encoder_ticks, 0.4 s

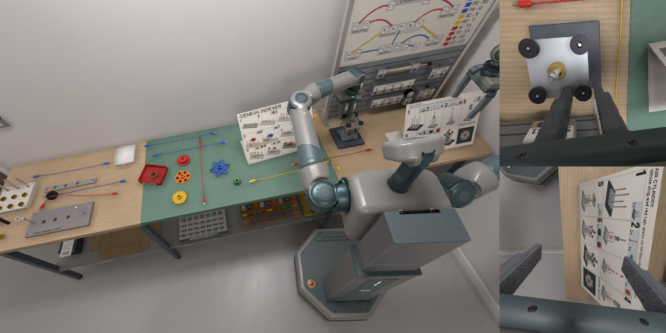R joints 141 65 -112 99 -65 111 -56, 487 -465 345, 0 0 -100, 100 1 0, 128. L joints 103 10 -96 76 -77 90 -101, 662 -15 156, 0 0 -100, -24 97 0, 34. Torso joints 605. Base. Camera -381 449 1192, 58 6 -82, -1 -100 -8
3651,2788,774,3179,1304,3309,1415,128,3216,2158,961,2908,1171,3070,900,34,605,0,0,2048

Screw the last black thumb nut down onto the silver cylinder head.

3652,2787,774,3177,1305,3310,1415,128,3250,2154,907,2911,1213,3033,1560,34,603,0,0,2048
